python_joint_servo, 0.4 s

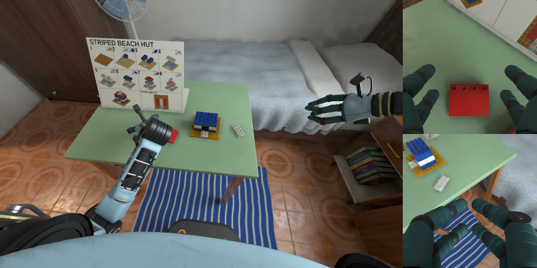R joints 17 50 9 104 86 -86 52, 515 -318 904, 45 59 -67, 79 -61 0, 4, tips 19 -10 131, 19 10 131, -19 11 131, -19 -11 131. L joints 3 12 -20 123 -34 -98 147, 474 286 778, 52 56 -64, 73 -68 0, 84, tips 19 50 131, 19 -50 131, -19 -50 131, -19 50 131. Torso joints 572. Base. Camera 125 8 1262, 58 7 -81, 12 -99 0
right.servo_j([0.300, 0.874, 0.158, 1.807, 1.506, -1.505, 0.904])
right.gripper.move(0.004)
right.move_thumb(0.019, -0.010, 0.131)
right.move_index(0.019, 0.010, 0.131)
right.move_middle(-0.019, 0.011, 0.131)
right.move_ring(-0.019, -0.011, 0.131)
left.servo_j([0.044, 0.211, -0.351, 2.144, -0.592, -1.716, 2.566])
left.gripper.move(0.084)
left.move_thumb(0.019, 0.050, 0.131)
left.move_index(0.019, -0.050, 0.131)
left.move_middle(-0.019, -0.050, 0.131)
left.move_ring(-0.019, 0.050, 0.131)
torso.move(0.572)
base.move(0.000, 0.000, 0.000)

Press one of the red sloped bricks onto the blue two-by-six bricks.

right.gripper.move(0.005)
right.move_thumb(0.019, -0.011, 0.131)
left.servo_j([0.001, 0.206, -0.342, 2.090, -0.602, -1.633, 2.606])
base.move(0.000, 0.000, 0.001)
